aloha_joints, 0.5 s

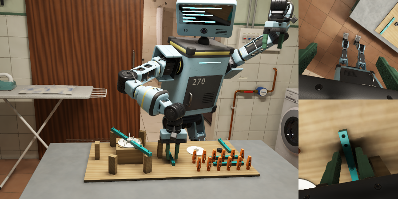R joints 80 69 -83 93 -99 76 45, 443 -454 896, 0 1 -100, -35 -94 0, 28. L joints 143 28 -86 82 124 -115 63, 404 154 1373, 0 0 -100, 0 -100 0, 110. Torso joints 494. Base. Camera 1293 -1052 1445, -84 47 -27, 47 88 4
[2.494, 0.495, -1.502, 1.434, 2.168, -2.012, 1.102, 1.00, 1.397, 1.204, -1.443, 1.623, -1.723, 1.331, 0.786, 0.25, 0.494, 0.000, 0.000, 0.000]

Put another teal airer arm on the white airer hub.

[2.494, 0.495, -1.502, 1.434, 2.168, -2.012, 1.102, 1.00, 1.380, 1.196, -1.447, 1.610, -1.731, 1.309, 0.785, 0.25, 0.494, 0.000, 0.000, 0.000]
